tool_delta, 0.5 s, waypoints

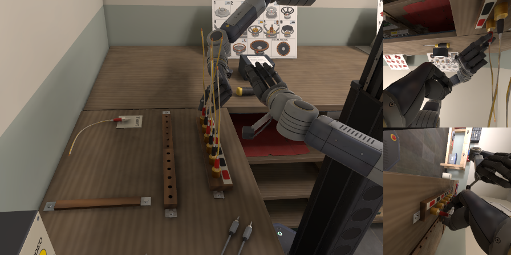R 54 427 739, -60 61 -51, 65 0 -76, 4, tips 15 33 124, 16 59 126, 7 45 63, -9 42 56, -22 42 51. L 164 297 726, -46 -46 76, -39 -66 -64, 0, tips 15 -41 123, 22 -51 126, 4 -50 125, -12 -51 122, -27 -53 109. Base. Camera 493, 2 56 83, 100 -3 0

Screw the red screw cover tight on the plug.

R498495503405500425504t500498500i499505500m500499505r499500503l500499504 L502500501500500500500t500498499i499503499m500501500r500500500l500500500 B500500500
